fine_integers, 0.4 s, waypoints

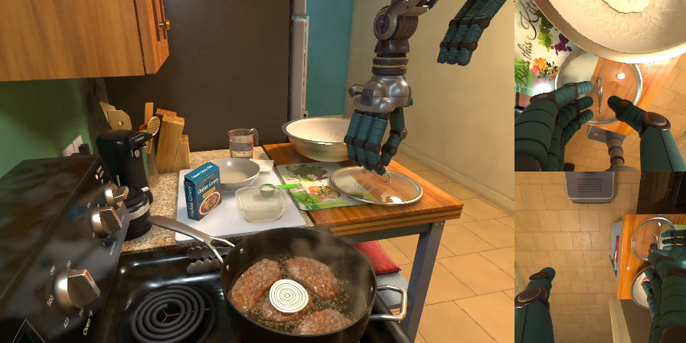R 717 116 357, 0 0 -100, 0 100 0, 202, tips 0 -119 232, 37 116 235, 0 116 235, -37 116 235. L 701 423 85, 0 -1 -100, 34 -94 1, 32, tips 0 31 231, 37 -29 234, 0 -29 234, -37 -29 234. Camera -52 921 421, 90 -18 -40, -20 -98 -2
71653,11573,35747,1,-31406,25,20170,0,-11902,23208,3685,11633,23473,0,11633,23473,-3685,11633,23473,70117,42348,8496,30853,5403,-75,3158,0,3129,23150,3685,-2861,23435,0,-2859,23415,-3685,-2891,23412

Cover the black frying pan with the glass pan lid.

71713,11575,35700,0,-31406,12,20170,0,-11900,23209,3685,11633,23473,0,11633,23474,-3685,11633,23474,70129,42400,7247,30863,5399,-2,2080,0,2227,22889,3685,-2386,23343,0,-2418,23324,-3685,-2365,23274
